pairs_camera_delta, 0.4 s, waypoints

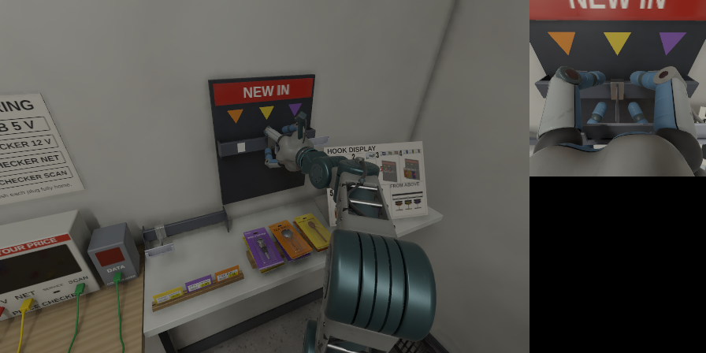R 40 -110 717, -39 -39 84, 68 50 54, 63, tips 0 -41 157, 41 0 157, 0 42 157, -41 0 158. Base. Camera 608, 0 -87 -50

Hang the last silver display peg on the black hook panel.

position x=+33 y=+44 z=-88 rotation rx=-6.2 ry=+1.0 rz=-2.2 grip=+1 thumb thumb_x=+0 thumb_y=+0 thumb_z=+0 index index_x=+0 index_y=+0 index_z=+0 middle middle_x=+0 middle_y=+1 middle_z=+0 ring ring_x=-1 ring_y=+0 ring_z=+0 | base forward=+0 left=+0 turn_left=+0.0
